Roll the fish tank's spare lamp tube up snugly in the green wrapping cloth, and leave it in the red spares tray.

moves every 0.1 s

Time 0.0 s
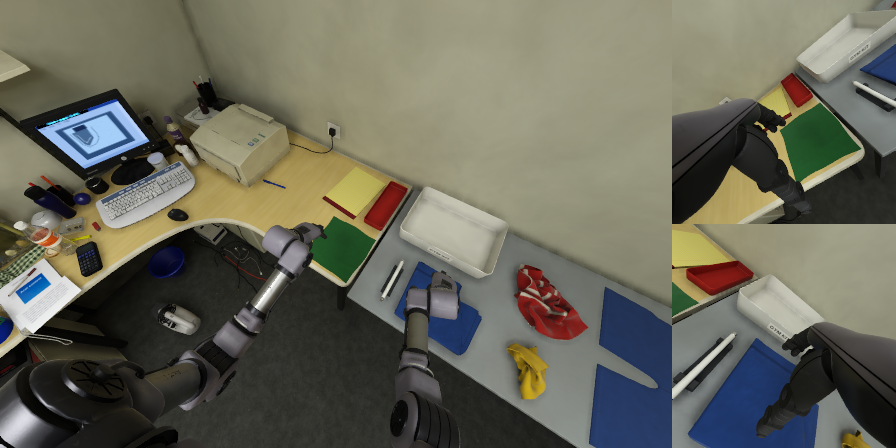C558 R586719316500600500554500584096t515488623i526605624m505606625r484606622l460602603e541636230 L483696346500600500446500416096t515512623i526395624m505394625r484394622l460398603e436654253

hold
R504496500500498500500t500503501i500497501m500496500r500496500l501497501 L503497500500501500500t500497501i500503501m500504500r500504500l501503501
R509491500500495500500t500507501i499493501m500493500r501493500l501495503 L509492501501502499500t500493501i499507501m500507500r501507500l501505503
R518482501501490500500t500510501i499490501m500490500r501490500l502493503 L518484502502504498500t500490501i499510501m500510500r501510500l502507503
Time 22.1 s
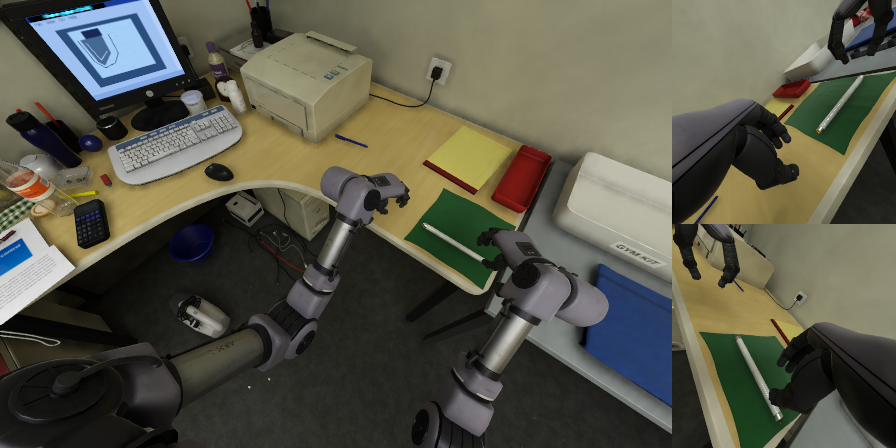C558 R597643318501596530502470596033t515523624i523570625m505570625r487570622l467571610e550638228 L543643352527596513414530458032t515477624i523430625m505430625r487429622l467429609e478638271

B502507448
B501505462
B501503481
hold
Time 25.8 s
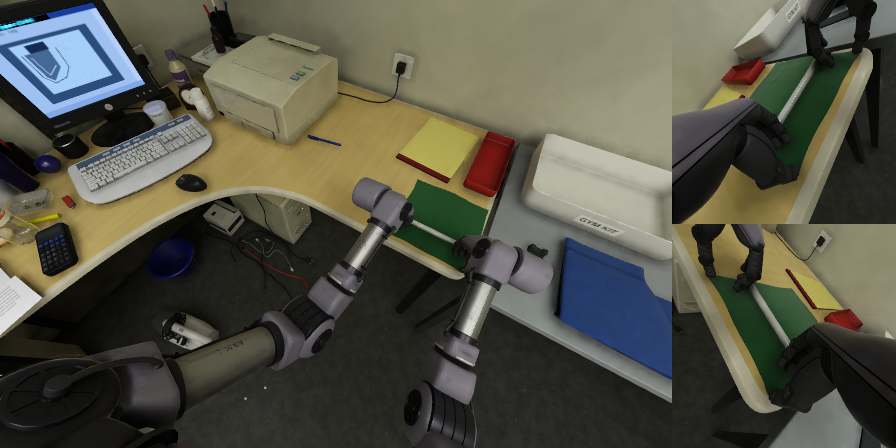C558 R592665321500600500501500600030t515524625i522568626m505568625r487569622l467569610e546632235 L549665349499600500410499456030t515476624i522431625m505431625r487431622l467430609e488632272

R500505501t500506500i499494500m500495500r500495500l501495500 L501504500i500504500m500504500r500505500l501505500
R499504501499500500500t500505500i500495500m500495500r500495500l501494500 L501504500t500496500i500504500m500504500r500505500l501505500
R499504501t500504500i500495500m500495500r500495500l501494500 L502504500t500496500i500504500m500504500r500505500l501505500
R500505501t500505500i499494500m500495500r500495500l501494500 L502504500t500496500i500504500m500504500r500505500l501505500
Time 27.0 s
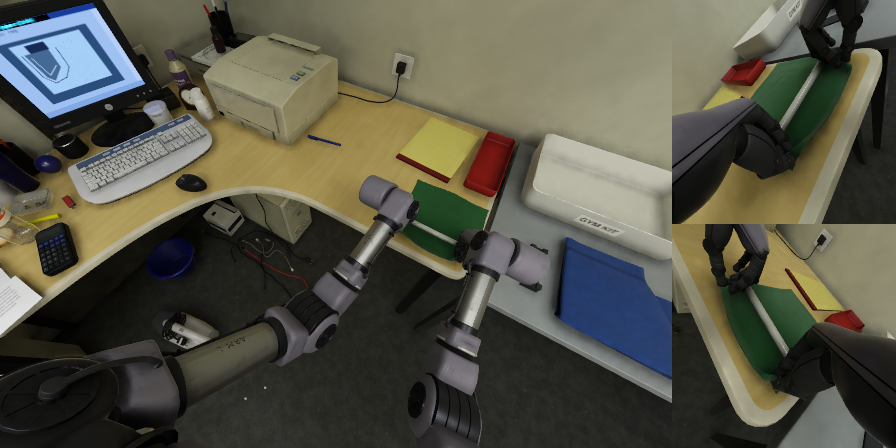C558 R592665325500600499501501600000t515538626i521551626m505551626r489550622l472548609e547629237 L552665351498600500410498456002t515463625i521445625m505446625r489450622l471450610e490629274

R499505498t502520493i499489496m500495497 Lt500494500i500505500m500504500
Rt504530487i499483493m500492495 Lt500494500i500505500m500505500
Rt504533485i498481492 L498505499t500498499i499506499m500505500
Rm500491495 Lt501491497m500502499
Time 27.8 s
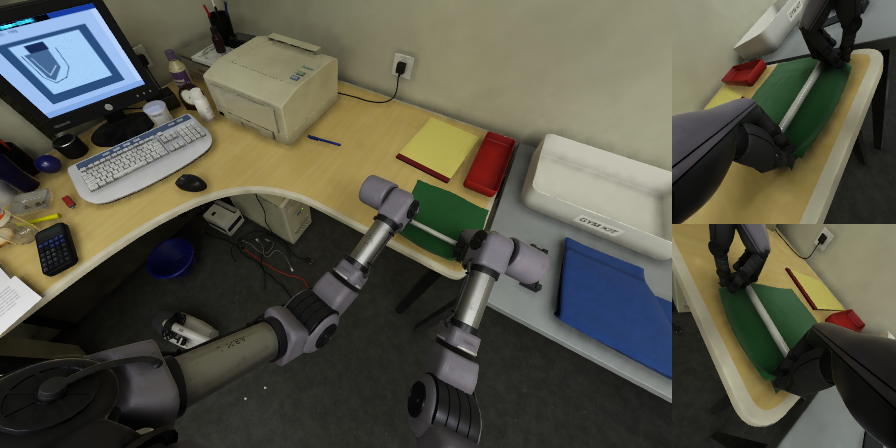C558 R592665325500600498501502600000t514539625i521551626m505551626r489547622l472548609e547629238 L552665351499600500410499456000t514460625i521447626m505449626r489453622l472451610e490629274

R500497498502500501500 L498497499500500499500
R500491499504500500500 L498491499501500497500
R500487500504500500500 L499487500502500496500
R500488501503500500500 L500489501
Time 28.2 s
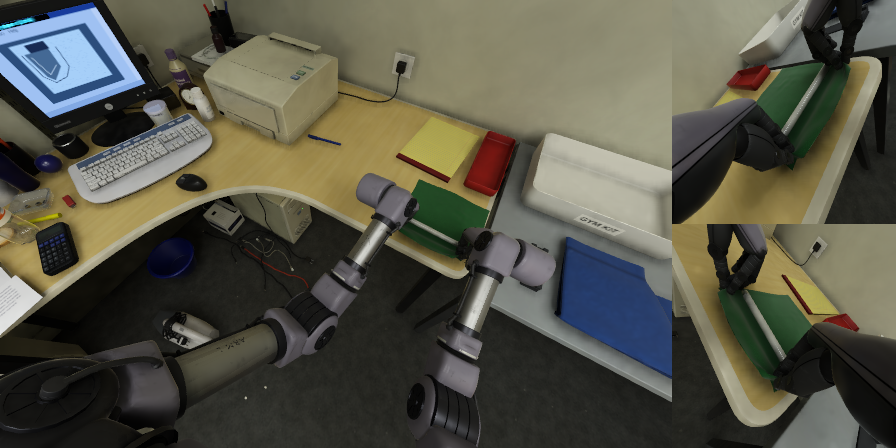C558 R592661325500600503501497600000t514539625i521551626m505551626r489547622l472548609e547630237 L552661351502600501410503456000t514459625i521447626m505448626r489453622l472451610e490630273

R501492501 L501492501501501498500
R500496500 L501496501
L499499500500500500500
L499500500
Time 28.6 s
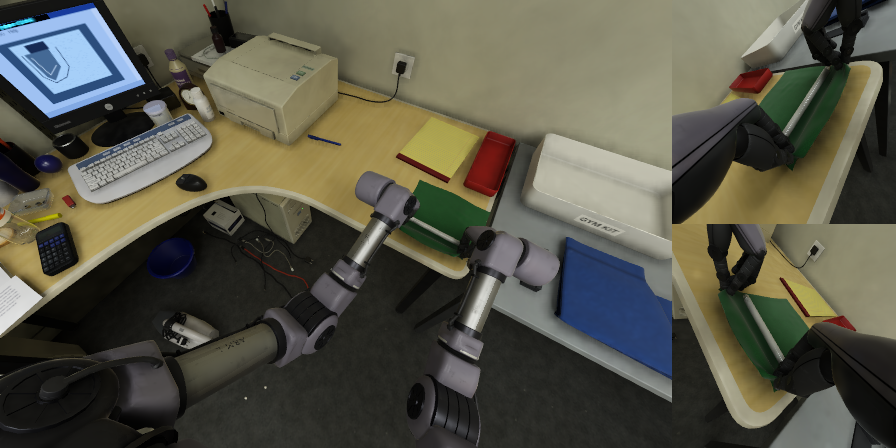C558 R592659325500600504501496600000t514539625i521551626m505551626r489547622l472548609e547630237 L552660351503600502410504456000t514459625i521447626m505448626r489453622l472451610e490630273

hold
hold
hold
hold
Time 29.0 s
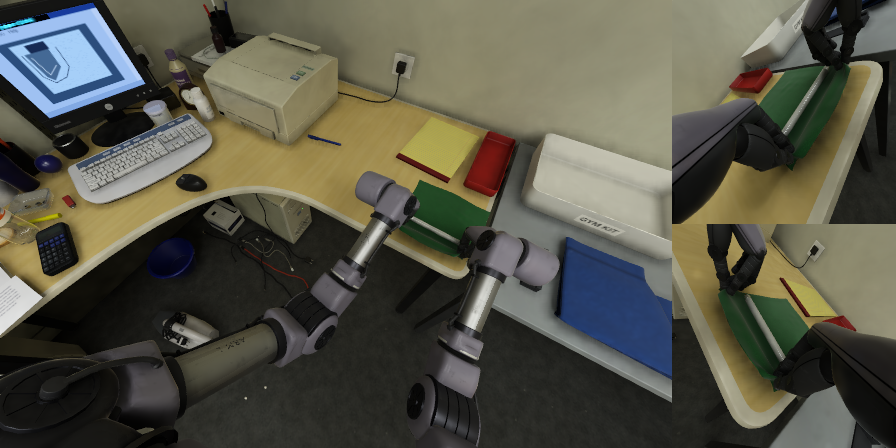C558 R592659325500600503501497600000t514539625i521550626m505551626r489547622l472548609e547630237 L552660351503600502410504456000t514458625i521447626m505448626r489453622l472451610e490630273

hold
hold
hold
hold
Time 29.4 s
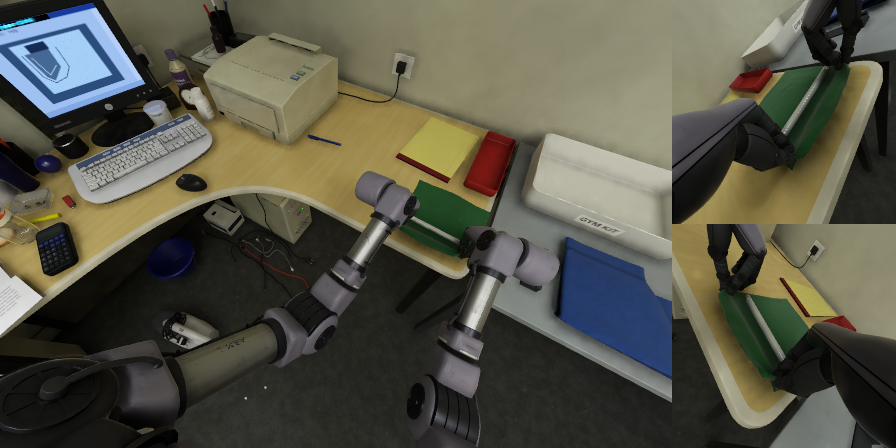C558 R592659325500600503501497600000t514539625i521551626m505551626r489547622l472548609e547630237 L552660351503600502410504456000t514458625i521447626m505448626r489453622l472451610e490630273

R503498504502500500500 L503498504500500499500
R506496509503500500500 L506495509501500497500
R511493515504500500500 L509493516502500496500
R514492520505501500500 L512494520502500496500
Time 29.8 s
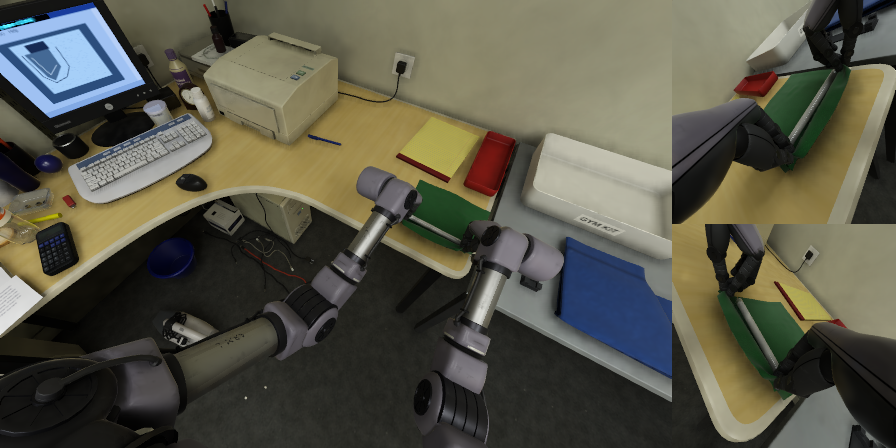C558 R595657330500600508501492600000t514539625i521550626m505551626r489547622l472548609e550628238 L555658356507600503410508456000t514458625i521447626m505448626r489453622l472451610e490628276

R515497522505500500500 L514496522502500496500
R514501522504500500500 L514500522502500496500
R513504519503500500500 L512504520502500497500t505469485
R511506517503500499500 L511506518502500497500
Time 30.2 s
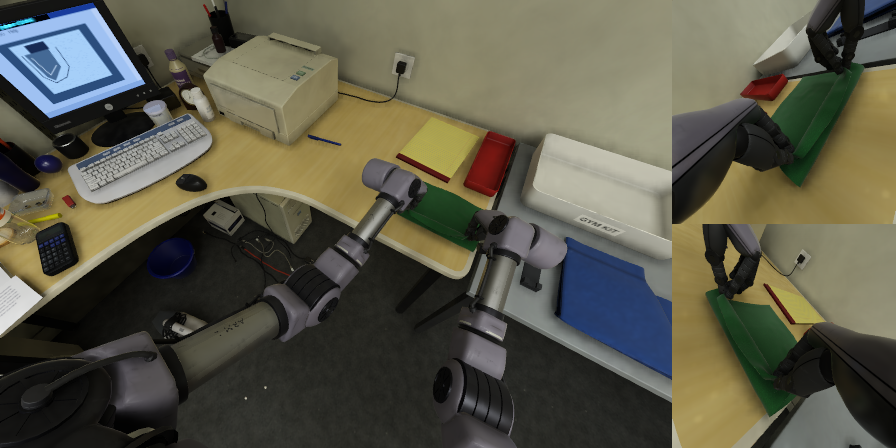C558 R600658338500599513501487599000t514539625i521550626m505551626r489547622l472548609e557620243 L560658364511599505411513457000t514458625i521447626m505448626r489453622l472451610e491621284

R510507514 L509507515
R507508512 L508508512
R506508509 L506509508500500500500
R504509505500500500500 L504509505
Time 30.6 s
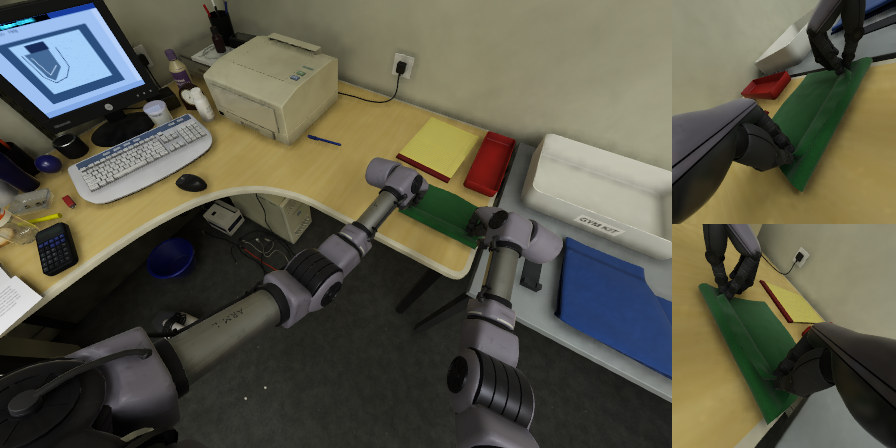C558 R604661344500599514501486599000t514539625i521550626m505551626r489547622l472548609e561613246 L564661369513599506411514457000t514458625i521447626m505448626r489453622l472451610e492614289

R501508502499500500500 L501508502500500501500
R500505501 L500506501
R500503500
L500501500
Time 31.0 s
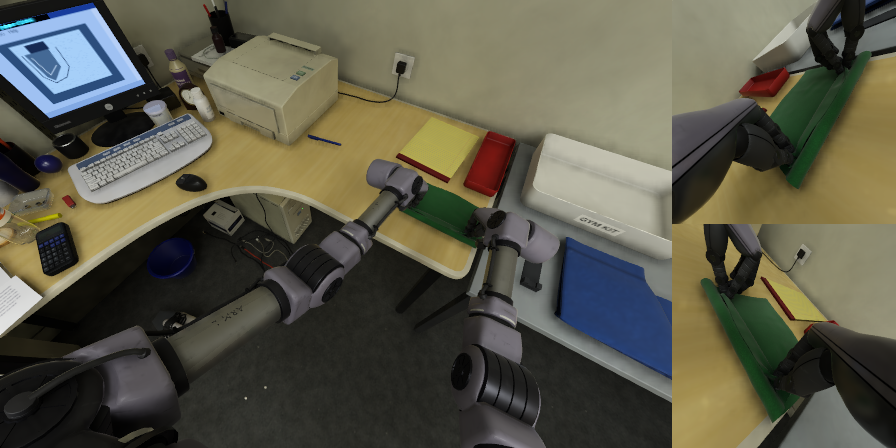C558 R604663344500599513501487599000t514539625i521550626m505551626r489547622l472548609e562611247 L564663370512599506411513457000t514458625i521447626m505448626r489453622l472451610e493612291

R500500500
hold
hold
hold
R498500496 L498500496
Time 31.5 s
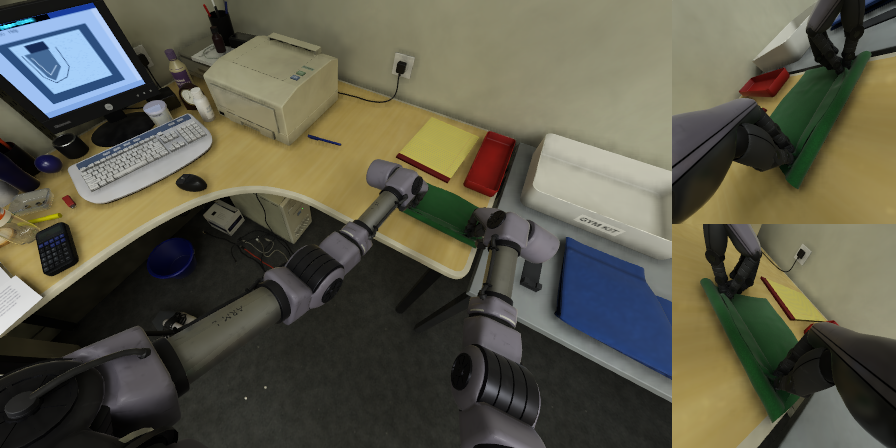C558 R604663344501599513501487599000t514539625i521550626m505551626r489547622l472548609e562611247 L564664370512599506411513457000t514458625i521447626m505448626r489453622l472451610e493613291

R495500492 L495500492
R492502487 L492501487499500501500
R490502485 L490501485
R490501484499500500500 L490501484
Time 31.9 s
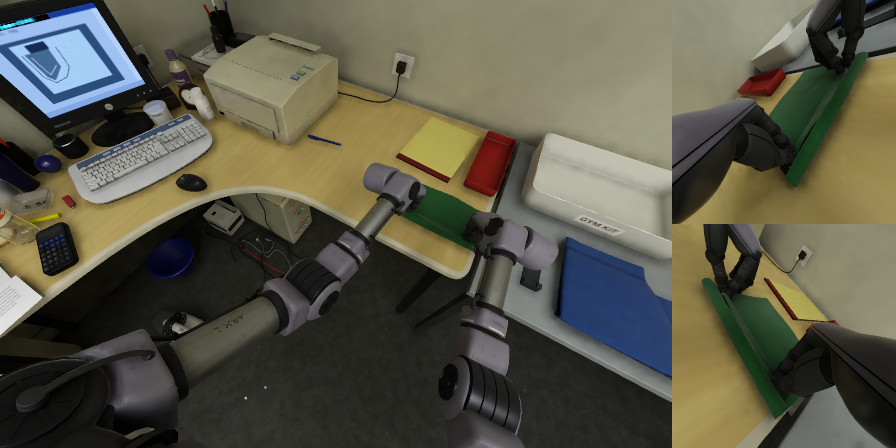C558 R601663340501599513501487599000t514539625i521551626m505551626r489547622l472548609e558620243 L561663365511599505411513457000t514458625i521447626m505448626r489453622l472451610e491620286

R489500484 L489501484
R489501484 L489501484
R490501484 L490501485
R492501487499500501500 L492501487
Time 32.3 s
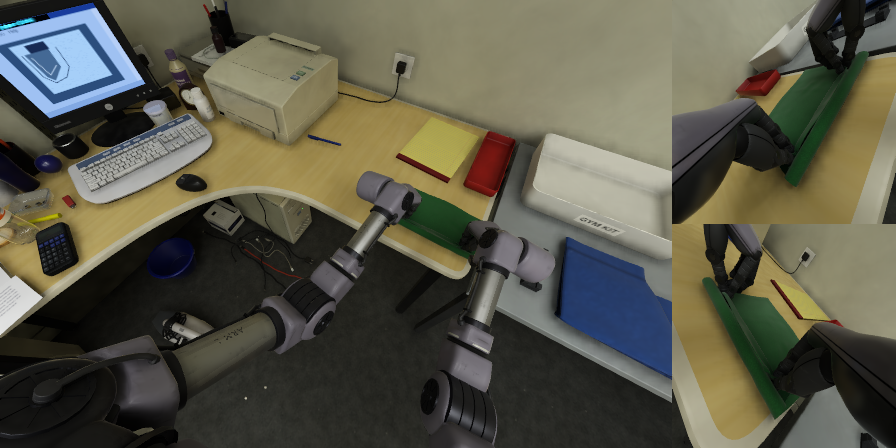C558 R597663333501599513501487599000t514539625i521551626m505551626r489547622l472548609e552628238 L557664358511599506411513457000t514458625i521447626m505448626r489453622l472451610e489628278

R494501490 L494500490
R497500495
L499500498
hold
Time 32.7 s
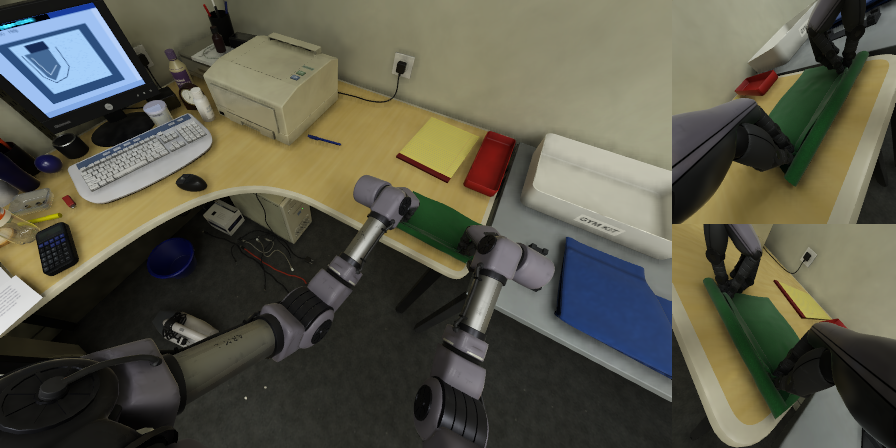C558 R595664330500599512501488599000t514539625i521551626m505551626r489547622l472548609e550630236 L555664356511599505411512457000t514458625i521447626m505448626r489453622l472451610e488630276

hold
hold
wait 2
R500500501t504529487i499484493m500492496r500502500l500501501 L500500501t505472487i499517493m500509496r500499500l500499500
R500500501501500500500t503515493i500495497m500500498r499508500l499506501 L501500501t503486494i500505498m500501498r499493500l499495500
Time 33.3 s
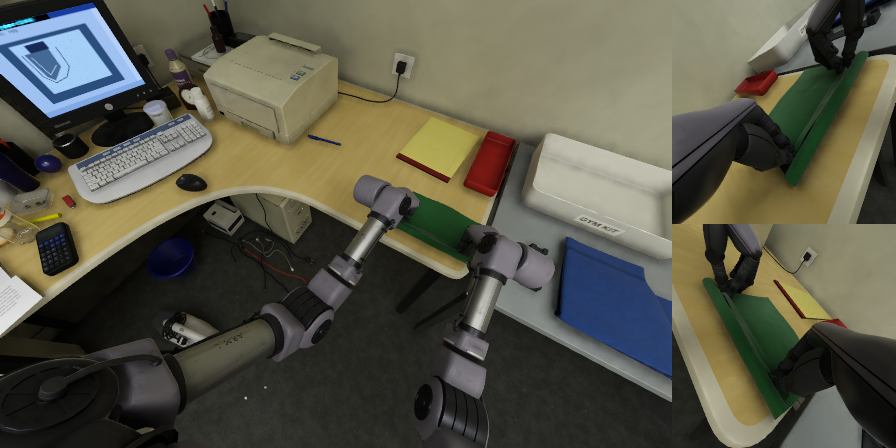C558 R595664330500599512501488599000t514539625i521551626m505551626r489547622l472549609e550630236 L555664356511599505411512457000t514459625i521447626m505448626r489452622l472451610e488630276

R500499502t501497498i501509500m500511500r499513501l497516501 L501499501501500499500t502505498i501493499m500491499r499487501l498488500
R501499502502500500500t501489499i501514499m500515500r499514500l497516500 L502499501t501513499i501488499m500488499r499486500l496482501
R501499502t501486500i501515499m500514500r499508499 L502500501500500499500t501515500i501486499m500487500r499491499l497487500
R501499502501500500500t500489501i501510500m500507500r499508499l499505499 L502499502500500498500i501491500m500492501r499493499
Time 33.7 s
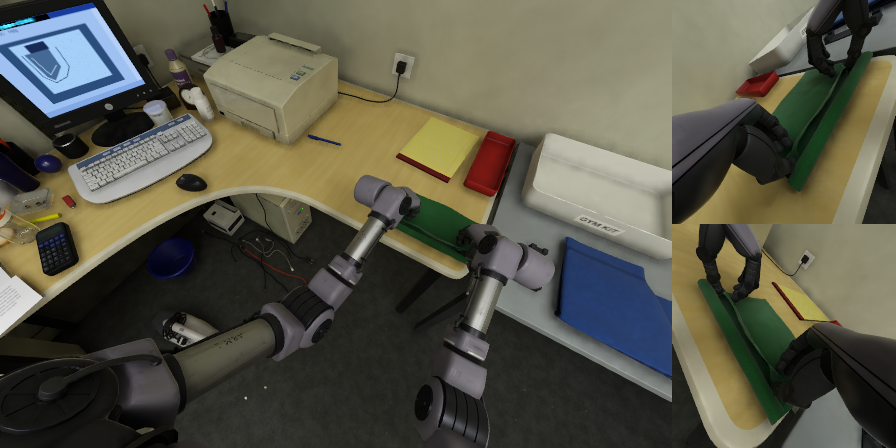C558 R596663331500599514501486599017t515532624i522563625m505564625r488561622l468564610e550630236 L556664356512599506411514457016t515468624i522437625m505437625r488439622l468435610e488630276

R501498502502500500500t500496501i500503501m500501500 L501498502501500498500t500504500i500497500m500497500
R501496502l500501500 L501496502501500498500i500501500
R502491501503500500500t500501500 L500490502501500498500t500499500m500501500
R504483500505500500500 L498483504502500496500
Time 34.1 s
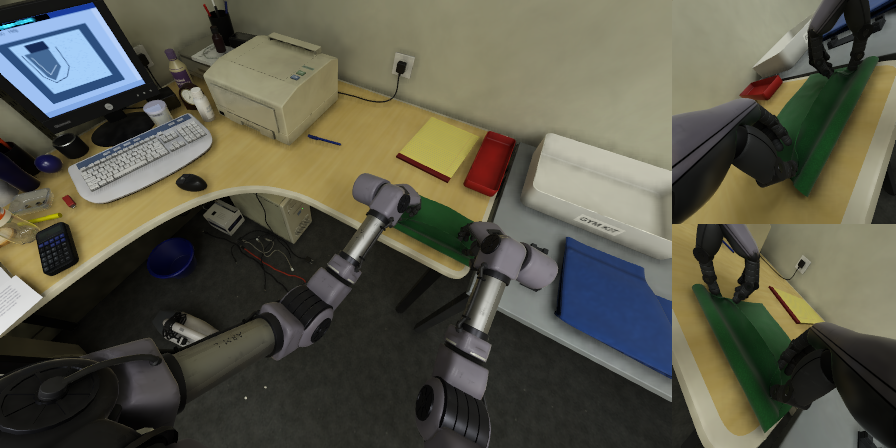C558 R596660332500598518501482598023t515528625i522566626m505565625r488566621l468566609e551630236 L556660357516598508411518457023t515472624i522434625m505434625r488435621l468434610e488630276

R508477495508499500500 L493477505504501493500
R510474490510497500500 L486475505504503491500
R511477487510496500500 L484476504504504490500
R509483490509497500500 L487482504503503492500
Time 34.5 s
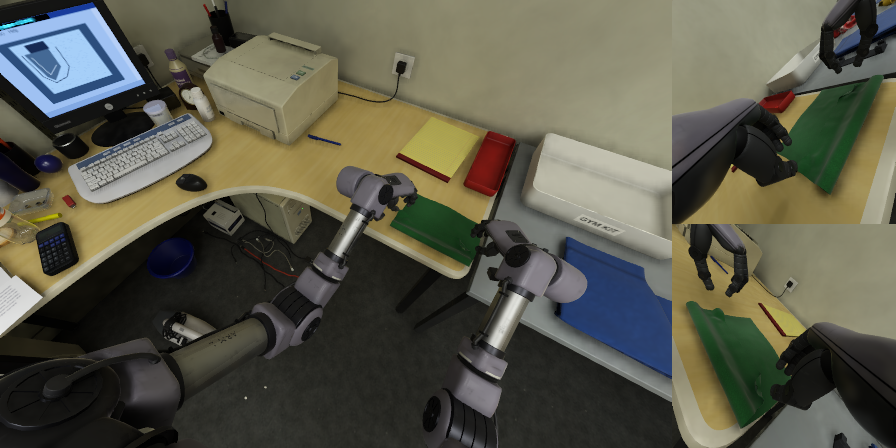C558 R600650329499595531497469595022t515528624i522566626m505565625r488566621l468566610e554633232 L551650360529595513413531462022t515472624i522435625m505435625r488435621l468434610e482633277

R505490494 L493490503502501495500
hold
hold
hold
Li500499500
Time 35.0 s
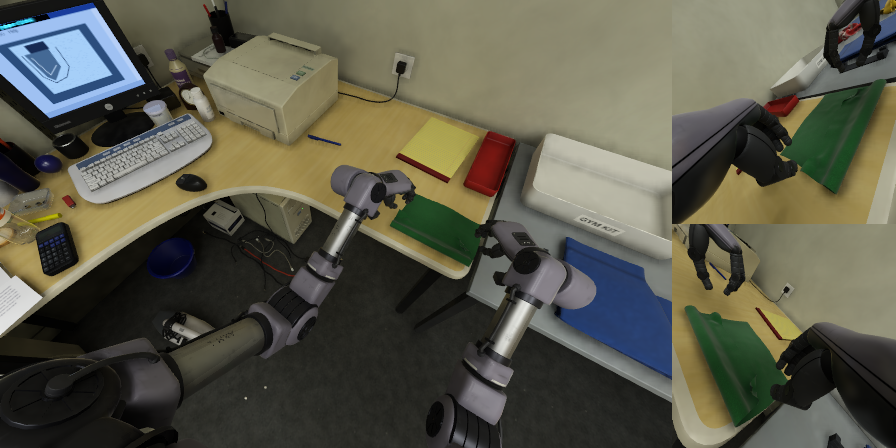C558 R601648328499594534497466594022t515528624i522566626m505565625r488566621l468566610e555634229 L550648360532594514414534463022t515472624i522435625m505435625r488435621l468434610e480635278

Lt515495500i501489501m500495502r500499500
Lt538478492i504463498m500471505r499488502l499495500
Lt549459477i506439485m500439496r496457500l496481499
Lt537445462i506441476m500427481r494440490l492464492
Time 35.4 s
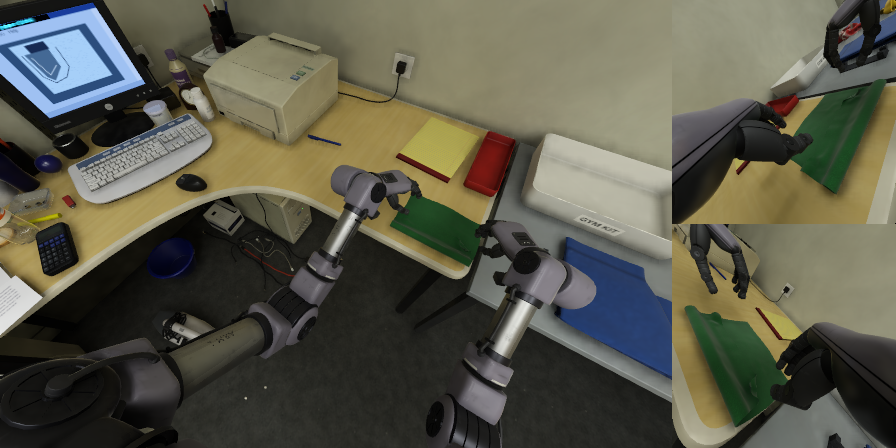C558 R601648328499594534497466594022t515528624i522566626m505565625r488566621l468566610e556634229 L550648360532594514414534463036t551454618i525400624m505406631r486420624l467428610e480635278

Lt504443457i504461477m500441472r494441479l491457482
Lt489461470r496464480l492466480
Lt486481486i501491491l495480484
Lt495495497m500497496r499491491l498490491
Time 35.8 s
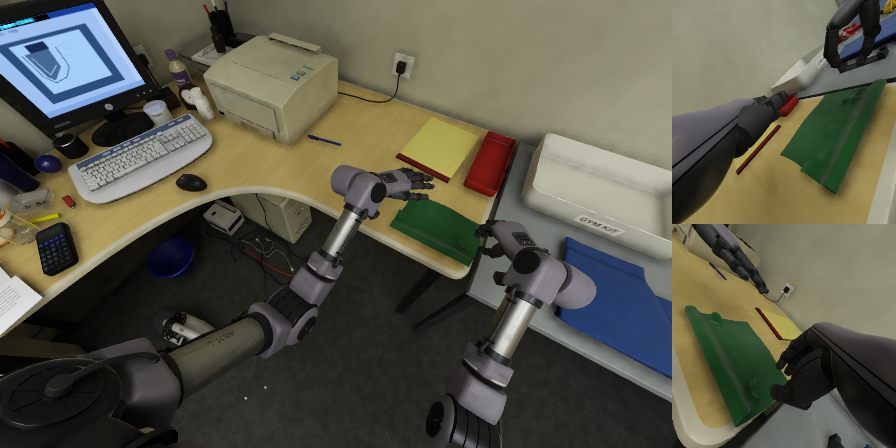C558 R601648328499594534497466594022t515528624i522566626m505565625r488566621l468566610e555634230 L550648360532594514414534463029t557397575i530359599m505347603r480360603l457381589e480635278

R500499499 Lt497498499l499495495
R500496493501500500500 L503501500500499499500
R500492485 L506502499499498498500
R499486473501500500500 L508502498499497497500
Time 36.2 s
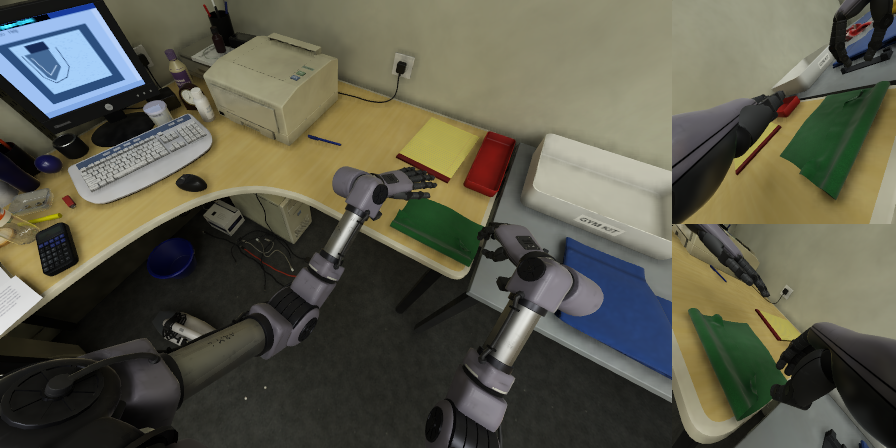C558 R601646323499594535497465594022t515528624i522566626m505565625r488566621l468566610e555636227 L552649360533593513415536461029t555396574i530357597m505347602r480356598l456378585e480635277

R499479463501500500500 L509502499499496497500
R498476458502500500500 L513503499498494495500
R498474455502500501500 L517503499498492493500
R498473453502500501500 L519504498498491493500
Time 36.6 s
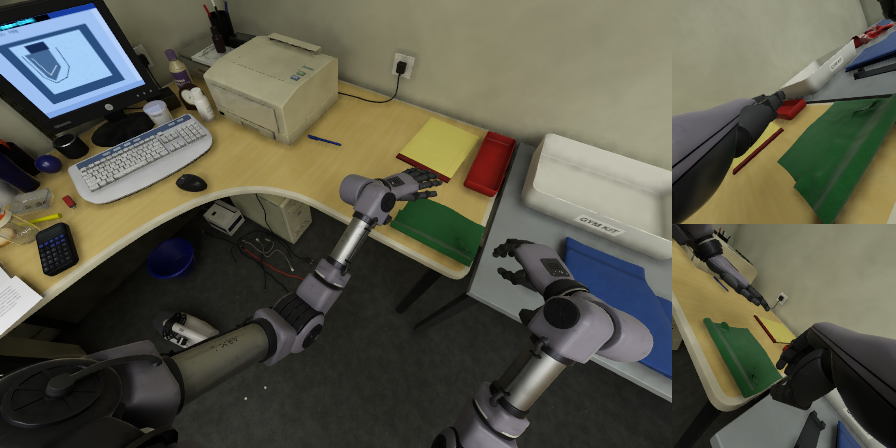C558 R600635305499592538498462592022t515528624i522566626m505565625r488566621l468566610e557642217 L558650360539591514423541452029t555396574i530357597m505347602r480356598l456378585e483635274

R498473454 L519504498498492493500
R498474456501500501500 L516503499499494494500
R498477461502500501500 L511502499500496496500
R498482469 L508501499500496497500
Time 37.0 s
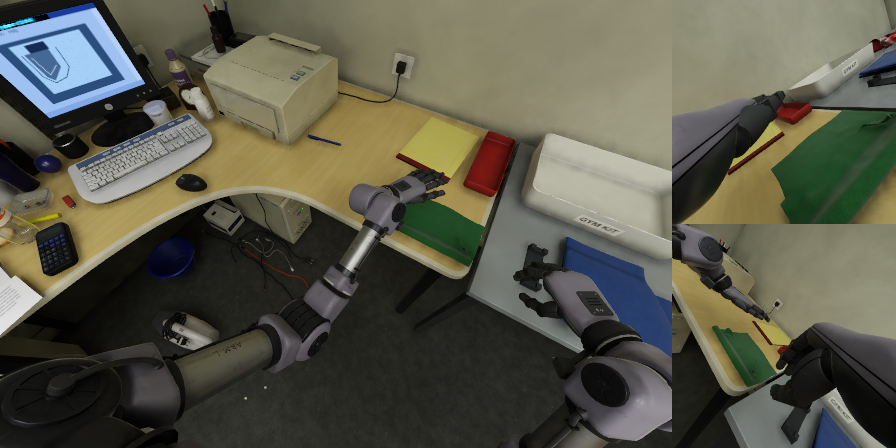C558 R599624288500591541498459591022t515528624i522566626m505565625r488566621l468566610e565646201 L564651359545588516430546445029t555396574i530357597m505347602r480356598l456378585e486634271

R499488479 L507501499499496497500
R500494490 L504501500
L501500501
hold
